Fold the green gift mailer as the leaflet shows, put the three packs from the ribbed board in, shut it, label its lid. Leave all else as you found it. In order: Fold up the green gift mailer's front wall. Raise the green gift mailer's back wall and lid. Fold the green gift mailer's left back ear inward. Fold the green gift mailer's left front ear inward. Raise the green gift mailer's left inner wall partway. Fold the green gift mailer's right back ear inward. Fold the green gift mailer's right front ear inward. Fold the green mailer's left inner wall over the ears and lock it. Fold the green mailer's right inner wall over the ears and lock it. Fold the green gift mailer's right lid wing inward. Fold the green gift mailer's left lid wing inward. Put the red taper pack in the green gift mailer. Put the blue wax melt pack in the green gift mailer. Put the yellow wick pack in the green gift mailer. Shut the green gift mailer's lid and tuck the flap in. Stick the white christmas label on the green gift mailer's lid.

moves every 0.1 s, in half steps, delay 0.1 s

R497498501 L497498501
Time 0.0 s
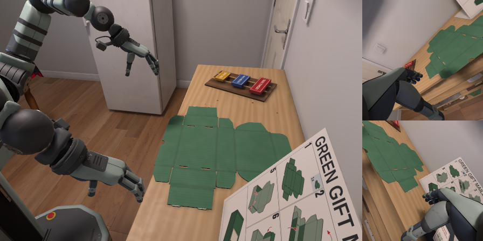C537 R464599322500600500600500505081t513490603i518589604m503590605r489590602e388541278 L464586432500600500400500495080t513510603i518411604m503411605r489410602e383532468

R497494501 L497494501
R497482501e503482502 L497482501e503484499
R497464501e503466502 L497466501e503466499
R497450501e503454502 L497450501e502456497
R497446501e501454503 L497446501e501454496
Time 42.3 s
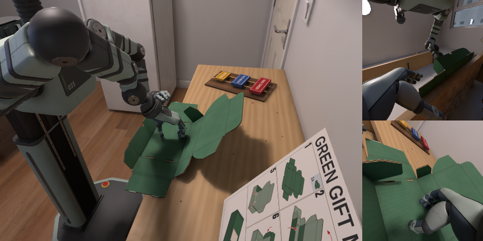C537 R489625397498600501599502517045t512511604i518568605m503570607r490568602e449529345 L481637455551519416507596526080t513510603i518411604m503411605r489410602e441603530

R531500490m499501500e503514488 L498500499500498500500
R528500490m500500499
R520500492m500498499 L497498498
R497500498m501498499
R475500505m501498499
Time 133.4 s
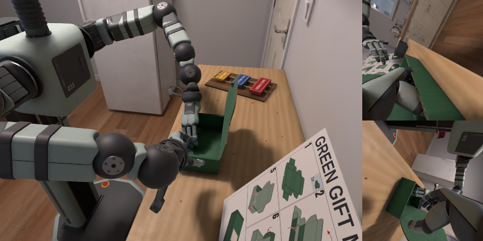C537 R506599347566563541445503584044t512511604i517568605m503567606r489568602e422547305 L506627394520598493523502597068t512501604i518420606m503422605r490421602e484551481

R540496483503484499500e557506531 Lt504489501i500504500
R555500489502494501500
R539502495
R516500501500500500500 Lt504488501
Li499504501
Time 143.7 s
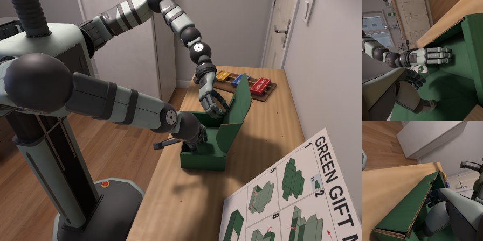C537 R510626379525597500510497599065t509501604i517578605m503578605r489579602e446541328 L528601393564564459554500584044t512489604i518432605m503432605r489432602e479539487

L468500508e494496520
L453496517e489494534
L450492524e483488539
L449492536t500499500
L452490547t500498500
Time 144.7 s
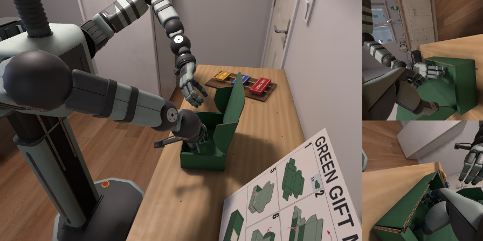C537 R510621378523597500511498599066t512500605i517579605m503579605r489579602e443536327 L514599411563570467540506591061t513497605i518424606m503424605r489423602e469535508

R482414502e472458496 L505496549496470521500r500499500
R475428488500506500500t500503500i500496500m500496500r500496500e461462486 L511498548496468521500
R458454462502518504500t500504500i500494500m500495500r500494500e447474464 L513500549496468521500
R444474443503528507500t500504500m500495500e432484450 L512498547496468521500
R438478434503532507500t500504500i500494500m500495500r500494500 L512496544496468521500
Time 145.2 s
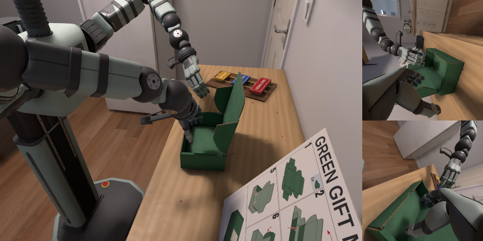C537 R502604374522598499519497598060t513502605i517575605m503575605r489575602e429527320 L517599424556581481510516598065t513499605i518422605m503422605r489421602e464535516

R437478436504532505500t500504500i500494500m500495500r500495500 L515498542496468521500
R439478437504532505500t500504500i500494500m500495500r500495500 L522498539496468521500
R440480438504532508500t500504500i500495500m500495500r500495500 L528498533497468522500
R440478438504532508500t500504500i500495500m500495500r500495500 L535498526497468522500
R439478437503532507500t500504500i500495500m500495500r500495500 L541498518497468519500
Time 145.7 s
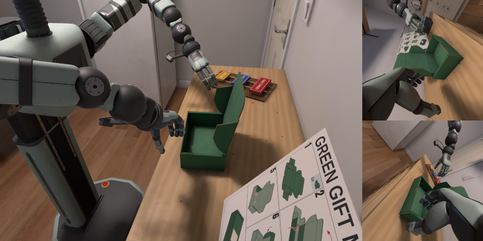C537 R486598357516599497547495588047t513508605i517567605m503568605r489568602e406527308 L522598435542590493478518596065t513499605i518422605m503422605r489421602e462534517

R439478437503532507500t500504500i500495500m500495500r500495500e415536462 L545498511497468519500
R439478437503530507500t500504500i500496500m500495500r500495500e420564458 L549498509496468521500e525496466
R440478438503530507500t500504500i500495500m500496500r500495500e429586459 L552498506496468521500e526500465
R453484452501524506500t500505500i500496500m500496500r500495500e451574472 L553498507496468521500
R475492476501512503500t500505500i500496500m500496500r500496500 L550498507497468519500
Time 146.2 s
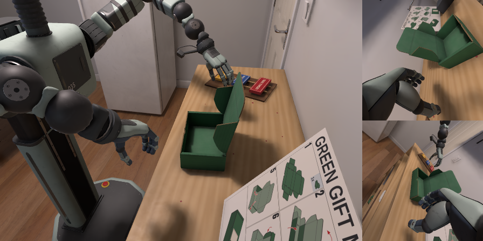C537 R470593340510599497570495571035t513513605i517560605m503561605r489560602e386544298 L535599438525597499447514584065t513499605i518422605m503422605r489421602e468533509

Rt500505500i500496500m500496500r500496500 L551498510497468519500
R498498503499500502500t500505500i500496500m500496500r500496500 L553500511496468521500
Rt500505500i500496500m500496500r500496500 L553498511494468520500
R499498502t500505500i501496500m500496500r500496500 L551498510494468520500
Rt500506500i501496500m500496500r500496500 L539498507497476515500
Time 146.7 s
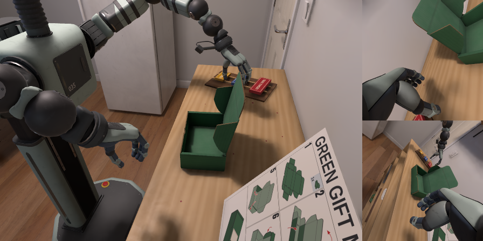C537 R469592339508600497572496569022t513520605i517554605m503555605r489554602e385545298 L549599440506600500423505564065t513499605i518422605m503422605r489421602e474533496

Rt500505500i500496500m500496500r500496500 L518498502500488507500
Rt500505500i500495500m500496500r500496500
Rt500505500i500495500m500496500r500496500
Rt500506500i500495500m500495500r500495500
Rt499506500i500495500m500495500r500495500
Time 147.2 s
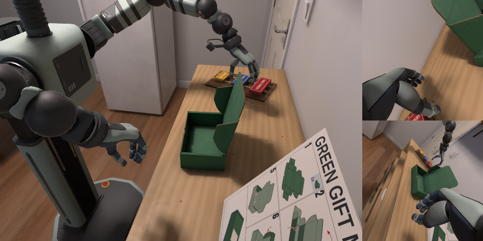C537 R469592339508600497572496569008t513527605i518547605m503550605r489549602e385545298 L552598440500600499418501558065t513499605i518422605m503422605r489421602e475534493

Rt499506500i500495500m500495500r500495500
Rt500506500m500495500r500496500 L497498505
Rt500505499i500497499m500499500 L495498504
Rt502517493i499489496m500495498
Rt504530483i498482491m501491495
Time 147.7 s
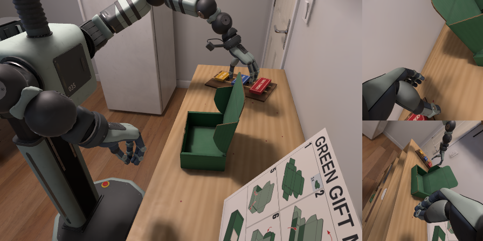C537 R469592339508600497572496569000t512535605i518543606m503544605r489542602e385545298 L552598440501600500418501558065t513499605i518422605m503422605r489421602e475533494

Rt503523489i498485494m500493497
Rt503512495i498491496m500497498 B500501500
Rt501501499i500497499m499499500 B504508500
R498498503t502499500i501500500m500500501 B511522500
B518536499
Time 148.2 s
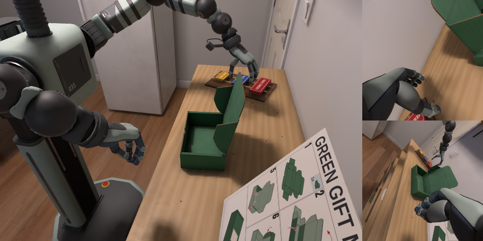C537 R469592339509600497572496569000t511538603i518542605m503543605r489542602e388544301 L553598441501600500418501558065t513499605i518422605m503422605r489421602e478534497

Rt501501499 B523544499
Rm500500499 B523544499
B520538499
B513525499
hold
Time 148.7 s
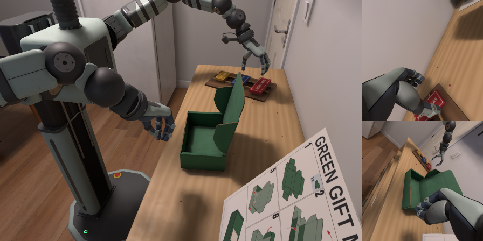C537 R486592360508600496573497569000t511537603i519541605m503543605r489542602e402545319 L570600461500600499419501558065t513499605i518422605m503422605r489421602e493533514

Rm500499500
hold
Rt500502499
Rm501499500
hold
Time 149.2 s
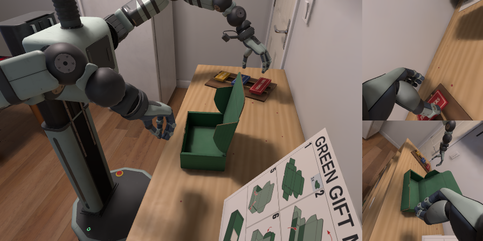C537 R485592358509600497573496569000t511536603i519541605m503542605r489542602e402545318 L569598460501600500419501558065t513499605i518422605m503422605r489421602e493534514

hold
Rt501502499
hold
hold
L503502507
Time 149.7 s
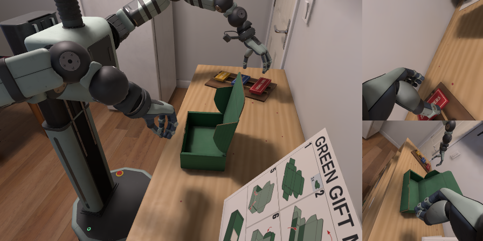C537 R485592359508600497573496569000t511536603i519541605m504542605r489542602e402545319 L569598460501600500419501558065t513499605i518422605m503422605r489421602e493533514

L525510524t500497500i500501500m500501500r500501500
L549518545t500491500i500504500m500502500
L561522556t500499500i500501500m500501500
L556522552
L534512532
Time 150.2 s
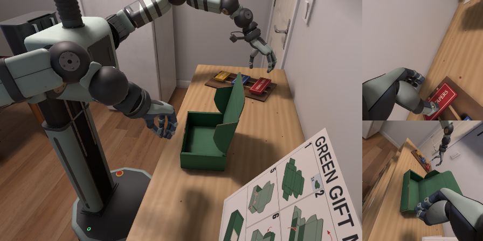C537 R486592359508600497573496569000t511536603i519541605m504542605r489542602e402545319 L580602469500600499419501558058t513495605i518424605m503423605r489422602e497540510

Ri501500500 L510502514
hold
Rt500502499 Lt500501500
hold
L499500502
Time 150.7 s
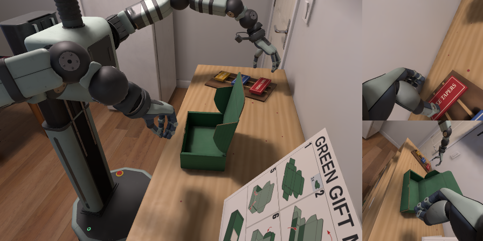C537 R485592359508600497573496569000t511536603i519541605m504542605r489542602e402545319 L583603472501600500419501558062t513498605i518423605m503423605r489422602e497541510

L499514502t500501500m500499500
Rt500502500 L496540502
Ri499500500 L495558504
L495560504
L495554504500498500500
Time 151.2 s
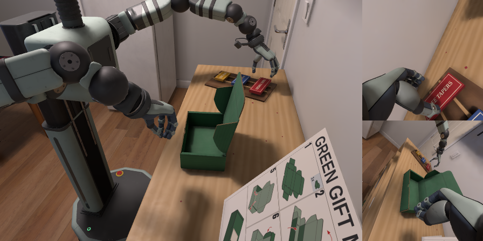C537 R486592359508600497573496569000t511536603i519541605m504542605r489542602e402545319 L583612472500600500419501558063t513499605i518423605m503423605r489422602e499546511

L496546502
L499540502
L499534502
L497522501
L496510502
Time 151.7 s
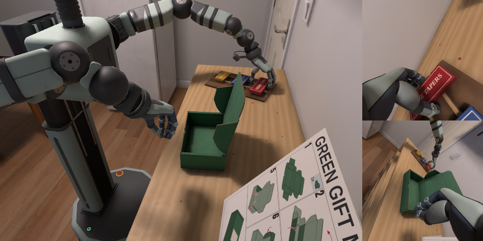C537 R486592359508600497573496569000t511536603i519542605m504542605r489542602e402545319 L582623472500600500418500557063t513499605i518423605m503423605r489422602e500551511

hold
hold
Lt500497500i500503500m500503500r500503500
Lt500495500i500504500m500505500r500505500
Li500505500
Lt500495500i500505500m500505500r500505500
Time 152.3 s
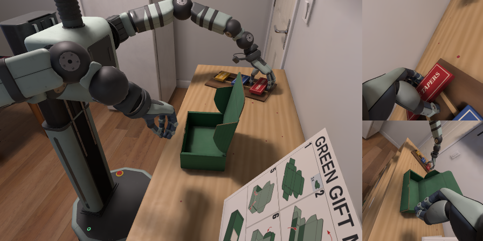C537 R486592359508600497573496569000t511536603i519542605m504542605r489542602e402545319 L582624473501600500418501557057t513496605i518426605m503426605r489425602e500551511

Lt500496500i500505500m500505500r500505500
Lt500496500i500505500m500505500r500505500
Lt500496500i500505500m500505500r500505500
Lt500501500i500505500m500505500r500505500
Rt501502499 L497500501t500497500i500501500m500501500r500506500
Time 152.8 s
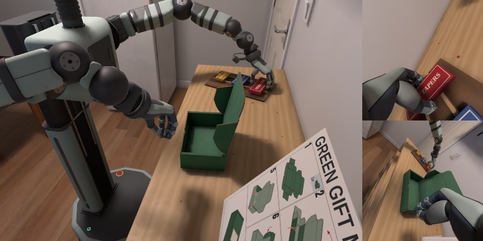C537 R486592359508600497573496569000t511536603i519542605m504542605r489542602e402545319 L582624473501600500418501557047t513492605i518432606m503432605r489431602e500551511

Lt500491499i500503499m500501499r500504500
Lt501483498i500505499m500501499r500502500
Lt500483498i500506499m500503499r500501500
L497488501t500484498i500509499m500505499
L499466502
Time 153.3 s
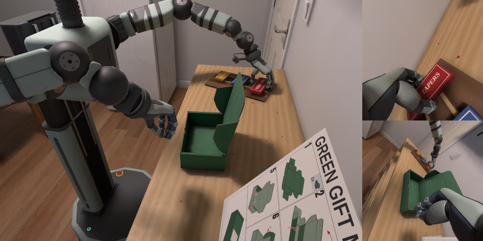C537 R486592359508600497573496569000t511536603i519542605m504542605r489542602e402545319 L582624472501600500418501557045t513490604i518433605m503432605r489433602e500551511

L499440502
L496422502
L487418498500498500500
L474424492500494500500e483460511
L453442483500490500500
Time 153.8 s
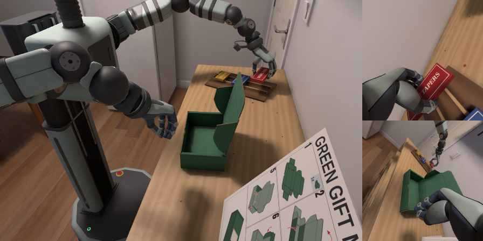C537 R486592359508600497573496569000t511536603i519542605m504542605r489542602e402545319 L581608472501600500417501556045t513490604i518433605m503433605r489433602e496540513

L428466474500484500500
L408484465500478500500
L399492461500476500500
L395494459499476502500
L396496457499476502500
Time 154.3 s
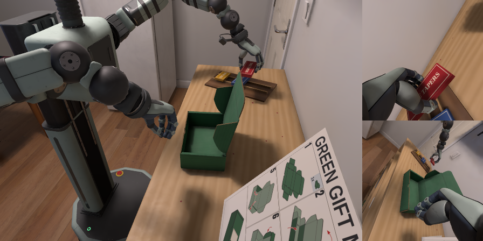C537 R486592359508600497573496569000t511536603i519542605m504542605r489542602e402545319 L560601464501600500409501541045t513490604i518433605m503433605r489433602e489530521

L398498458502476501500
L398498458502476501500
L395496459501474503500e493468457
L395494459499474502500
Rt501503500 L419496470499480502500t499485498
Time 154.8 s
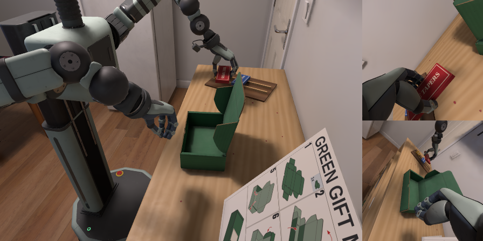C537 R486592359508600497573496569000t511536603i519542605m504542605r489542602e402545319 L533600452500600500402500520045t513490604i518433605m503433605r489433602e485521512

L461498486
Ri500498499 L491500499
hold
hold
hold
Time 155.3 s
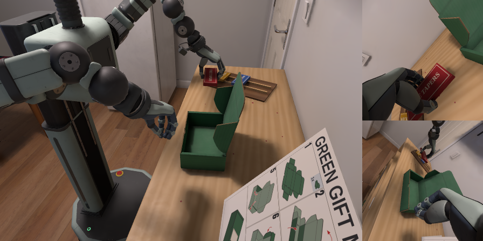C537 R486592359508600497573496569000t511536604i519540605m504542605r489542602e402545319 L526600449500600500401500513045t513490604i518433605m503433605r489433602e485519508

Rt500502499i500501500
L496496499
hold
hold
hold
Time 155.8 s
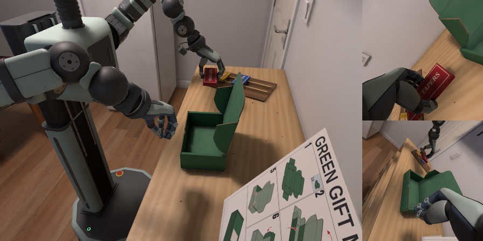C537 R486592359508600497573496569000t511536603i519540605m504542605r489542602e402545319 L525599449500600500401500513045t513490604i518433605m503433605r489433602e485519508

B497497500
B490487500
B480475500
B472464500
B468460499
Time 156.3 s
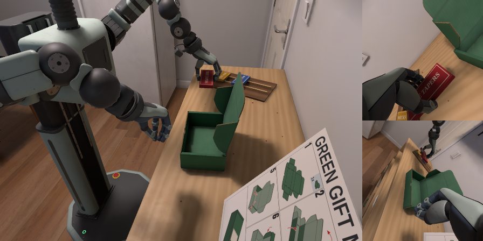C537 R477592353508600496573497569000t511536603i519540605m504542605r489542602e393545311 L517600443499600499401499513045t513490604i518433605m503433605r489433602e475519501

B469461499
Rt500502499 B475469499
B485481500
hold
hold
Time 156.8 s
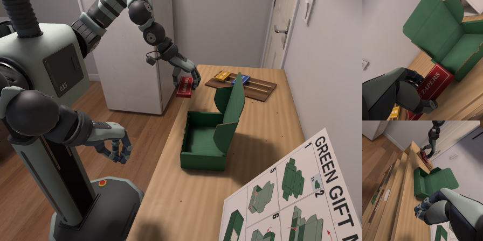C537 R462592340509600497573496568000t511536603i519540605m504542605r489542602e380544301 L502599430500600500401500514045t513490604i518433605m503433605r489433602e462519490

hold
hold
hold
Rt500502499
hold
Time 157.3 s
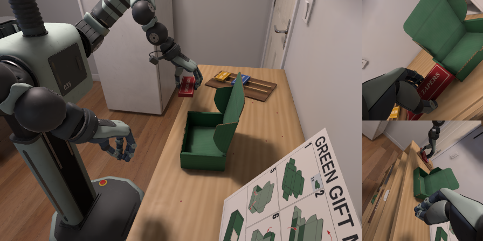C537 R463592341509600497573496568000t511536603i519540605m504542605r489542602e379545301 L503599431500600500401500514045t513490604i518433605m503433605r489433602e462519490

hold
hold
hold
L498506467
L498516434
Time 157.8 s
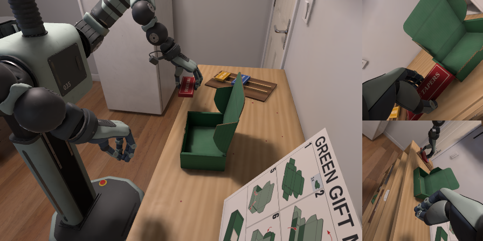C537 R463592341508600497573496568000t511535603i519540605m504542605r489542602e379545301 L503600429500600500401500514045t513490604i518433605m503433605r489433602e463519488

L500522418
L498520420
Rt500502499 L497520421i499509499m500504500r501503499
Ri501502501 L497518428498498499500
L497512457
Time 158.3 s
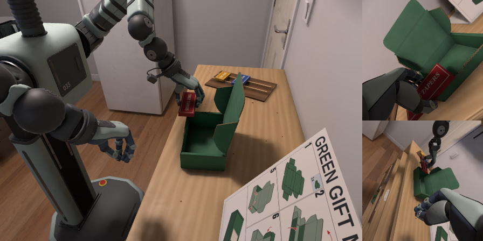C537 R463592341508600497573496568000t511535603i519540605m504542605r489542602e379545301 L503606407500600500401500513045t513490604i517433605m503433605r490433602e466522465

L499504487
L501498503
Ri500499500
hold
Ri499499500
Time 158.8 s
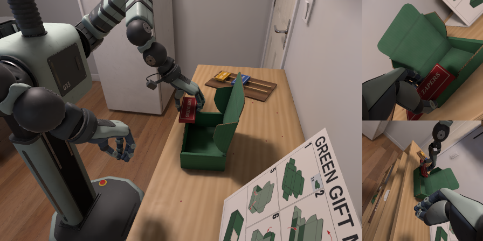C537 R463592341508600497573496569000t511536603i520542605m504542605r489542602e379545301 L504606405500600500401500513045t513490604i517433605m503433605r490433602e466522463

L500500486
L503502459499502497500e501516460
Ri500499500 L506504441501502496500e500522442
L509506436501500496500
L516508443
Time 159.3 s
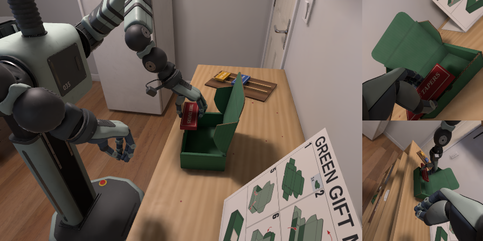C537 R463592341508600497573496568000t511536603i519542605m504542605r489542602e379544301 L505607394502600500401502513044t513490604i517433605m503433605r490433602e465526453

L524514461499502497500
Rt499502500i499499500 L530520477
L531530490
Ri499498500 L525540495
L514548500
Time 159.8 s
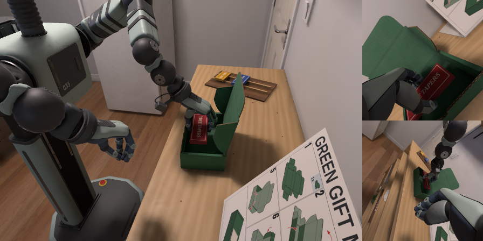C537 R463592341508600497573496568000t511536603i519542605m504542605r489542602e379544301 L513615387503600500401503514044t513490604i517433605m503433605r490433602e467533445

L507550500
L503546502
L501540503
L501532503
L499520502t500492500i500504500m500502500r500501500
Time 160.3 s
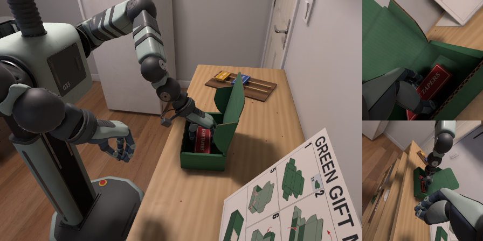C537 R463592341508600497573496568000t511536603i519542605m504543605r489542602e379544301 L514627387503600500401503514044t513490604i517433605m503433605r490433602e469541443

Ri499498499 L499508502t501500500i500501500m500501500r500501500
Lt501500500i500499500m500499500r500499500
Lt500501500i500499500m500499500r500499500
Li500499500m500499500r500498500
Lt500501500i500499500m500498500
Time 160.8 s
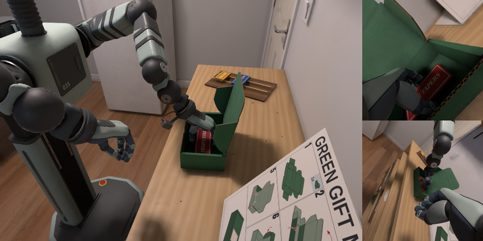C537 R463592341508600497573496568000t511536603i518542605m504543605r489542602e380544301 L515627387503600500401503514048t512492604i517431605m503431606r490431602e469541443

Lt501505500i500495500m500494500r500495500
Lt501508501i500492500m500492500r500493500
Lt501509501i500494500m500495500
Lt501509500i500497500r500497500
Lt501509500
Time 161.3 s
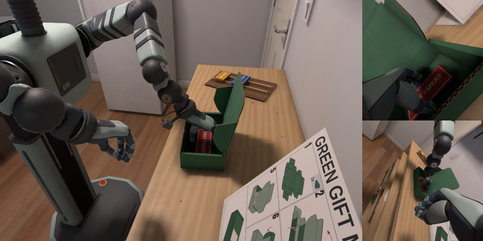C537 R463592341508600497573496568000t511536603i518542605m504543605r489542602e380544301 L515626387503600500401503514058t512495605i517424605m503424606r490424602e469541443

L492508504t501508499
L492496504t501507499
L492474504
L495446504t501500500
L491430503t500496500
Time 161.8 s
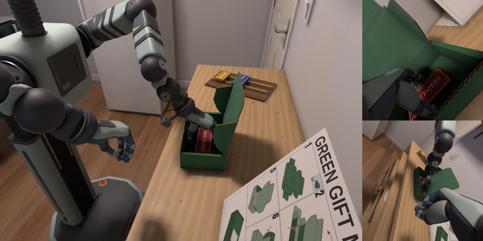C537 R463592341508600497573496568000t511536603i518542605m504543605r489542602e379544301 L514622387503600500401503514066t513502604i517424605m503424606r490424602e468537444

L478428507t499495501
L464440514t499496500
L460454531e493466532
L467470553
L481480579
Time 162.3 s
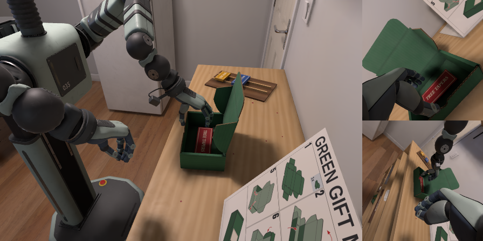C537 R463592341508600497573496568000t511536603i518542605m504543605r489542602e379545301 L506608393503600500401503514060t513497604i517424605m503424606r490424602e465526452

L493486594
L500488601
L505488600
L511488599e502494598
L518488599500502500500e500502601
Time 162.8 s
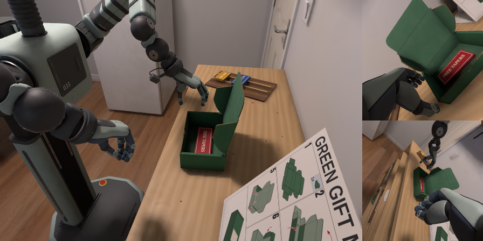C537 R463592341508600497573496568000t511536603i518542605m504543605r489542602e379545301 L507604418503600500401504514060t513497604i517424605m503424606r490424602e466521476

L528488598500508500500t500503500i500497500m500497500r500496500e494510606
L539488596500514500500t500504500i500496500m500496500r500495500e490518609
L550488591502518501500r500496500e486526604
L559488588502522501500
L565490587501524503500
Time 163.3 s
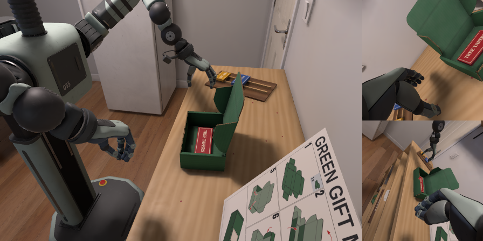C537 R463592341508600497573496568000t511536603i518542605m504543605r489542602e379545301 L518602442503600500404503527067t512501604i517420605m503421606r490420602e463526504

L568488586499526502500
L568488586500526500500
L568488586501526498500
Ri500497499 L566488585502526501500
L566488585502526501500
